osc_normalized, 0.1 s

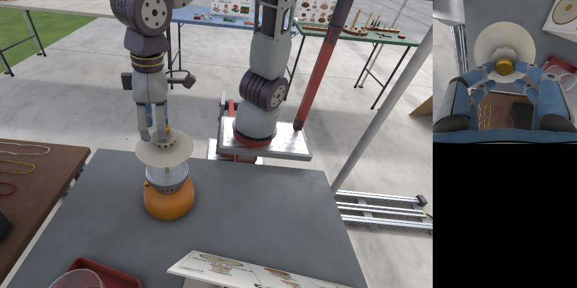R 616 -287 276, 0 0 -100, 98 19 0, 35, tips 19 -25 147, 18 26 147, -18 25 147, -18 -25 146. Base. Camera 1047 -144 623, -75 0 -66, -6 99 8

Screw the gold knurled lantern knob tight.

[0.019, 0.013, 0.000, 0.000, 0.001, 0.333, 0.44, 0.000, 0.000, 0.000, 0.000, 0.000, 0.000, 0.000, 0.000, 0.000, 0.000, 0.000, 0.000, 0.000, 0.000, 0.000]
